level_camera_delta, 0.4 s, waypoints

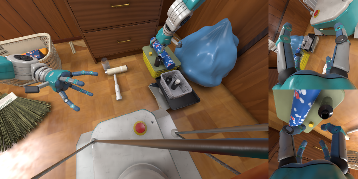R 145 349 500, -13 91 39, -99 -8 -12, 57, tips 0 -35 123, 35 0 123, 0 36 123, -35 0 123. L -179 295 164, 92 29 -25, -30 14 -94, 126, tips 0 73 123, 73 0 123, 0 -73 123, -73 0 123. Camera 576, 0 87 49, 100 0 0

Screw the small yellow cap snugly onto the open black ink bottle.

R489507529498447478501t500500500i500500500m500500500r500500500 L500500500
